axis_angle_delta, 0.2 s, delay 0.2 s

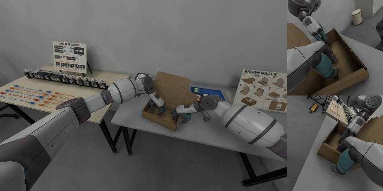R 687 -124 33, 0 0 -100, 26 97 0, 35, tips 21 31 153, 30 86 155, 6 87 154. L 737 47 22, 0 0 -100, 27 96 0, 27, tips 22 -35 152, 30 -80 154, 6 -84 154. Base. Camera 202 20 655, 73 18 -66, 24 -97 0

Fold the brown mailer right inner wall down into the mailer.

right position: -0.1 0.1 0.7; rotation: 0.08 0.99 0.08 0.1; gripper: 3.3; thumb: 0.0 0.0 0.0; index: 0.0 -0.1 0.0; middle: 0.0 -0.2 0.0
left position: -0.1 0.1 -1.0; rotation: 0.55 0.75 -0.37 0.1; gripper: 3.0; thumb: -0.1 0.1 0.0; index: 0.0 -0.3 0.0; middle: 0.0 0.0 0.0
base: 0.0 0.0 0.0
